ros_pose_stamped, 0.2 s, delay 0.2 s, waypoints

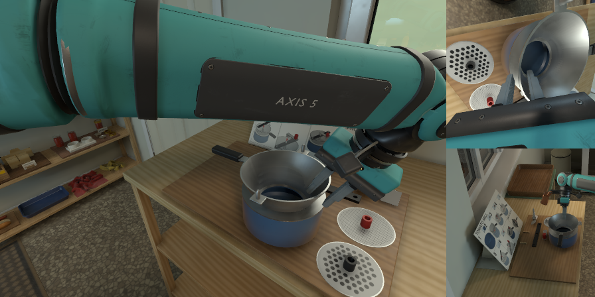R 751 -69 128, -18 41 -89, -37 81 45, 26. Camera 459 -291 424, 35 79 -49, 89 -44 -7
pose: {position: {x: 0.7512, y: -0.0689, z: 0.1278}, orientation: {x: 0.203, y: -0.951, z: -0.227, w: 0.047}}
gripper: {position: 0.0257}

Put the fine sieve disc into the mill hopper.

pose: {position: {x: 0.7779, y: -0.1074, z: 0.2081}, orientation: {x: 0.062, y: -0.979, z: -0.192, w: 0.009}}
gripper: {position: 0.0456}
